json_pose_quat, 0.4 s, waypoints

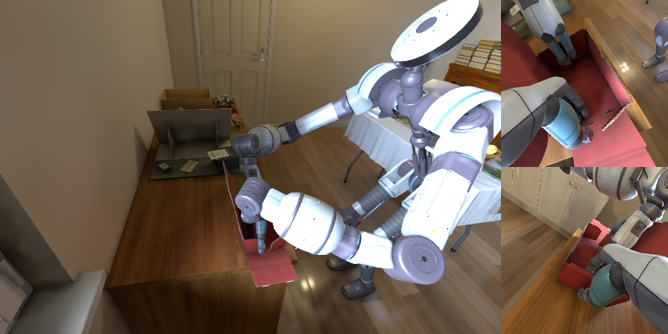R 712 14 32, 0 -2 -100, 6 100 -2, 10, tips 22 49 152, 30 79 152, 6 80 153. L 748 222 27, -9 42 -91, -5 91 42, 24, tips 22 -33 153, 29 -78 152, 6 -77 152. Base. Camera 926 736 726, -21 -80 -56, -97 23 4
{"right": {"position": [0.712, 0.014, 0.032], "rotation": [0.000, -0.029, -1.000, 0.010], "gripper": 0.010, "thumb": [0.022, 0.049, 0.152], "index": [0.030, 0.079, 0.152], "middle": [0.006, 0.080, 0.153]}, "left": {"position": [0.748, 0.222, 0.027], "rotation": [0.038, 0.033, -0.975, -0.214], "gripper": 0.024, "thumb": [0.022, -0.033, 0.153], "index": [0.029, -0.078, 0.152], "middle": [0.006, -0.077, 0.152]}, "base": [0.000, 0.000, 0.000]}

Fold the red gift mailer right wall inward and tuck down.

{"right": {"position": [0.713, 0.016, 0.029], "rotation": [0.002, -0.028, -1.000, 0.009], "gripper": 0.000, "thumb": [0.025, 0.073, 0.142], "index": [0.029, 0.067, 0.149], "middle": [0.006, 0.075, 0.151]}, "left": {"position": [0.749, 0.217, 0.033], "rotation": [0.046, 0.030, -0.974, -0.221], "gripper": 0.037, "thumb": [0.021, -0.034, 0.153], "index": [0.030, -0.089, 0.155], "middle": [0.005, -0.088, 0.156]}, "base": [0.000, 0.000, -0.001]}
